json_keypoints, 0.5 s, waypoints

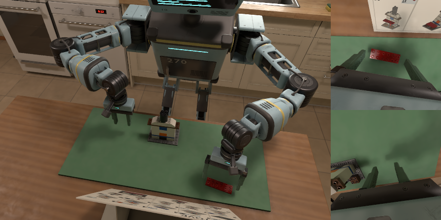R 459 -227 81, 0 0 -100, 1 -100 0, 47. L 638 185 53, 25 -6 -97, -20 -98 0, 110. Base. Camera 1080 52 843, -68 -11 -72, -17 99 1
{"right": {"points": [459.5, -227.4, 201.3, 458.7, -193.5, 81.5, 459.3, -260.1, 81.2]}, "left": {"points": [607.6, 192.1, 169.2, 624.8, 121.9, 53.5, 651.4, 249.1, 53.2]}, "base": [0.0, 0.0, 0.000]}

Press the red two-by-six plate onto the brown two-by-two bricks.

{"right": {"points": [458.9, -226.8, 201.1, 458.5, -192.9, 81.2, 459.0, -260.1, 81.1]}, "left": {"points": [607.6, 191.2, 150.6, 625.2, 121.3, 34.7, 651.2, 248.7, 34.8]}, "base": [-0.1, 0.2, 0.000]}
